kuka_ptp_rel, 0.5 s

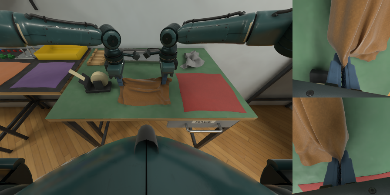R joints 107 22 -112 86 107 -76 -31, 503 -85 880, 1 0 -100, 100 0 1, 3. L joints 109 29 -114 94 104 -75 -30, 490 124 881, 3 1 -100, -100 1 -3, 4. Torso joints 303. Base. Head 0 50. Camera 107 0 1226, 64 0 -77, 0 -100 0

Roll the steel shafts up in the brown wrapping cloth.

R: PTP_REL {A1 2.11, A2 -1.81, A3 0.70, A4 -5.63, A5 3.17, A6 -3.14, A7 -3.98}
R: GRIP(4.4)
L: PTP_REL {A1 2.13, A2 -1.41, A3 1.01, A4 -5.19, A5 3.59, A6 -2.87, A7 -4.03}
L: GRIP(0.0)
